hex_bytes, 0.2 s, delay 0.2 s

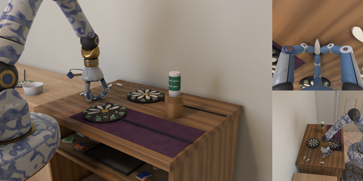R -189 390 1085, 0 100 0, 37 0 93, 18, tips 0 -18 133, 14 8 133, -14 8 132. Base. Camera 391, -1 31 95, 100 3 0

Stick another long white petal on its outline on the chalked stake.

78B7B47218077FF82FFB8800800800800800800800800800800800800
